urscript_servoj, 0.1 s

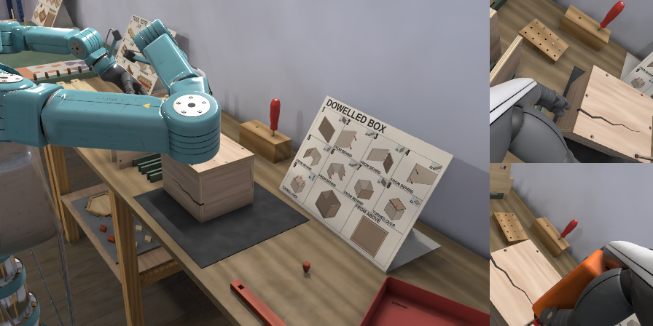R joints 85 53 -69 126 60 -84 64, 460 -175 300, 4 6 -100, 99 12 5, 33, tips 27 22 124, 19 72 125, 4 68 124. L joints 81 45 -82 115 72 -52 127, 458 28 254, -10 -89 -44, -71 -24 66, 96, tips 15 12 123, 21 -106 124, 4 -106 125. Torso joints 401. Base. Camera -186 -1031 739, 61 63 -48, 72 -69 1
servoj([1.4840, 0.9177, -1.2061, 2.1984, 1.0390, -1.4718, 1.1203]) # right
rq_move(167) # right
set_thumb([0.027, 0.022, 0.124]) # right
set_index([0.019, 0.072, 0.125]) # right
set_middle([0.004, 0.068, 0.124]) # right
servoj([1.4069, 0.7830, -1.4293, 2.0101, 1.2609, -0.9062, 2.2164]) # left
rq_move(0) # left
set_thumb([0.015, 0.012, 0.123]) # left
set_index([0.021, -0.106, 0.124]) # left
set_middle([0.004, -0.106, 0.125]) # left
set_torso([0.401])
set_base([0.000, 0.000, 0.0000])

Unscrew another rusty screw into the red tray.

servoj([1.4560, 0.9245, -1.2251, 2.1962, 1.0190, -1.4467, 1.1110]) # right
rq_move(207) # right
set_thumb([0.020, 0.058, 0.111]) # right
set_index([0.020, 0.047, 0.117]) # right
set_middle([0.004, 0.061, 0.121]) # right
servoj([1.4091, 0.7777, -1.4289, 2.0005, 1.2671, -0.9073, 2.2107]) # left
set_thumb([0.016, 0.012, 0.124]) # left
set_middle([0.004, -0.107, 0.125]) # left
